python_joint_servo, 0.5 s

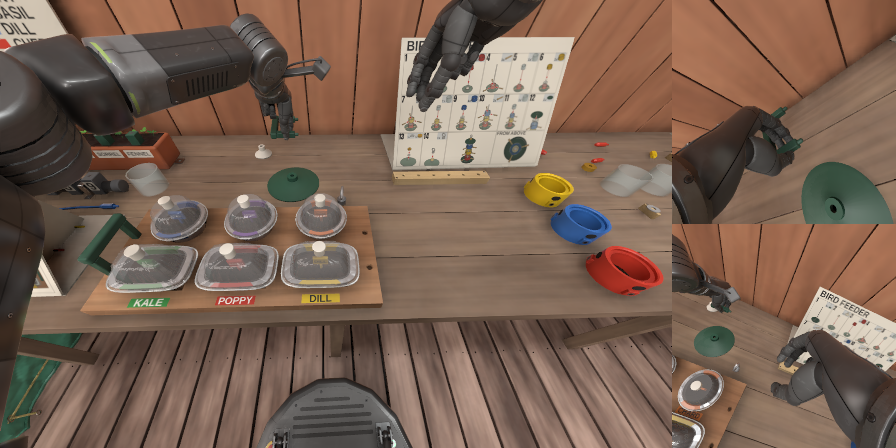R joints 133 44 -85 97 95 -85 65, 529 -149 260, -6 27 -96, 100 -6 -7, 32, tips 14 23 125, 24 71 125, 6 70 126, -10 41 66, -22 39 59. L joints 122 13 -112 58 86 -61 51, 728 95 97, 3 4 -100, -100 -5 -3, 8, tips 15 -36 124, 24 -59 125, 6 -59 125, -10 -42 56, -22 -41 51. Torso joints 162. Base. Camera 177 -5 394, 63 -3 -77, -4 -100 1
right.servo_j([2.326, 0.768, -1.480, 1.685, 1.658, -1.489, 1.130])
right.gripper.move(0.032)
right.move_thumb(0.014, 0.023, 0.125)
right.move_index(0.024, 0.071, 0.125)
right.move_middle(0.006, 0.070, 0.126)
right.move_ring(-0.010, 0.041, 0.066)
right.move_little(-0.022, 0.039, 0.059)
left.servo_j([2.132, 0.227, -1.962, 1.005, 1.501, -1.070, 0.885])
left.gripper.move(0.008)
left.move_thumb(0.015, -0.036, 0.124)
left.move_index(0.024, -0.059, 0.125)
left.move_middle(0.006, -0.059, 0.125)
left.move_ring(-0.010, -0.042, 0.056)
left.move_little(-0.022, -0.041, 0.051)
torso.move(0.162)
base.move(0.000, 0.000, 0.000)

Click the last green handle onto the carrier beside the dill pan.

right.servo_j([2.322, 0.577, -1.477, 1.402, 1.797, -1.632, 0.728])
right.move_thumb(0.015, 0.023, 0.125)
right.move_ring(-0.010, 0.041, 0.067)
right.move_little(-0.021, 0.039, 0.059)
left.servo_j([2.354, 0.290, -2.006, 1.587, 1.300, -1.159, 1.100])
left.gripper.move(0.000)
left.move_thumb(0.018, -0.058, 0.114)
left.move_index(0.022, -0.047, 0.120)
left.move_middle(0.006, -0.048, 0.120)
left.move_ring(-0.011, -0.044, 0.055)
left.move_little(-0.021, -0.041, 0.051)
